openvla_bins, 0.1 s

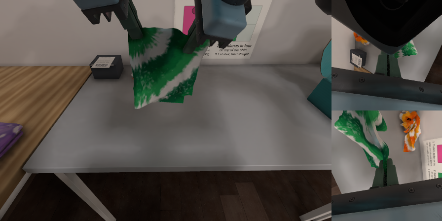R 48 -133 303, -26 22 94, 0 -97 23, 3. L -54 -144 262, 18 22 96, 0 97 -23, 2. Base. Head 0 42. Camera 363, 0 -74 -67

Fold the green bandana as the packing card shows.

128 128 128 128 128 128 10 128 128 128 128 128 128 13 121 115 128 128 128
